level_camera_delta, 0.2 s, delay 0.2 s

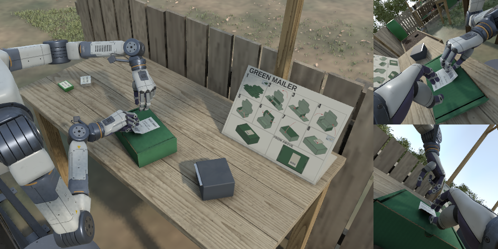R -214 853 1021, 58 71 40, 58 -71 40, 16, tips 15 31 125, 23 61 125, 6 61 126, -10 40 66, -21 39 60. L -192 818 1107, -14 99 -10, -53 1 85, 34, tips 15 -22 125, 24 -71 125, 6 -72 126, -10 -40 66, -22 -39 60. Base. Camera 956, 0 64 77, 100 1 0

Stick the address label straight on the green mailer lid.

R500500500500500500499t499500499i500500500m501500500r500500500l500500500 L517529446485515517500t500500500i500500500m500500500r500500500l500500499 B500500500
